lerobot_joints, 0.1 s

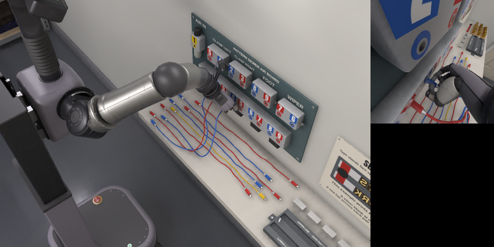R joints 132 32 20 107 76 44 -8, 559 -219 147, 49 34 -80, 10 -94 -34, 0, tips 13 35 88, 14 56 93, 6 38 52, -9 36 47. Torso joints 776. Base. Camera -144 -952 1269, 36 52 -77, 80 -60 -4
{"j1.pos": 132.5, "j2.pos": 32.2, "j3.pos": 20.1, "j4.pos": 106.8, "j5.pos": 75.6, "j6.pos": 43.8, "j7.pos": -7.7, "grip.pos": 0, "thumb_x.pos": 12.8, "thumb_y.pos": 34.9, "thumb_z.pos": 88.4, "index_x.pos": 14.3, "index_y.pos": 55.6, "index_z.pos": 93.2, "middle_x.pos": 5.6, "middle_y.pos": 37.6, "middle_z.pos": 52.3, "ring_x.pos": -8.6, "ring_y.pos": 35.9, "ring_z.pos": 46.9, "t1.pos": 776.1, "forward.pos": 0.0, "left.pos": 0.0, "turn_left.pos": 0.0}

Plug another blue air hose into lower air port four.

{"j1.pos": 133.6, "j2.pos": 32.8, "j3.pos": 19.7, "j4.pos": 107.9, "j5.pos": 75.6, "j6.pos": 43.9, "j7.pos": -7.9, "grip.pos": 2, "thumb_x.pos": 12.7, "thumb_y.pos": 29.9, "thumb_z.pos": 88.4, "index_x.pos": 13.8, "index_y.pos": 58.9, "index_z.pos": 92.7, "middle_x.pos": 5.6, "middle_y.pos": 37.5, "middle_z.pos": 53.3, "ring_x.pos": -8.6, "ring_y.pos": 35.9, "ring_z.pos": 47.0, "t1.pos": 776.0, "forward.pos": 0.0, "left.pos": 0.0, "turn_left.pos": 0.0}
